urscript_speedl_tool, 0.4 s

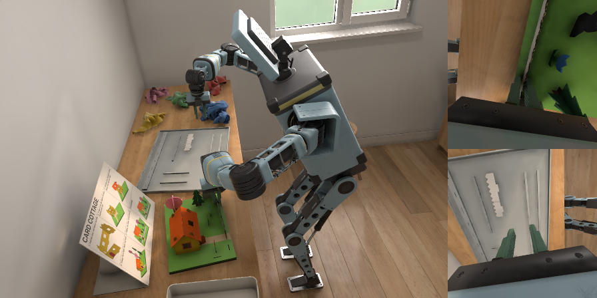R -196 825 1506, 0 100 0, 100 0 5, 30. L -130 1008 1078, 0 100 0, -98 0 -20, 10. Base. Camera 1036, -6 57 82, 100 10 0

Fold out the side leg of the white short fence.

speedl(in_tool([0.080, -0.049, 0.078, 0.00, 0.00, 0.07]), a=5) # right
rq_move(141) # right
speedl(in_tool([0.001, 0.002, -0.111, 0.00, 0.00, 0.00]), a=5) # left
rq_move(231) # left
set_base([0.000, 0.000, 0.000])
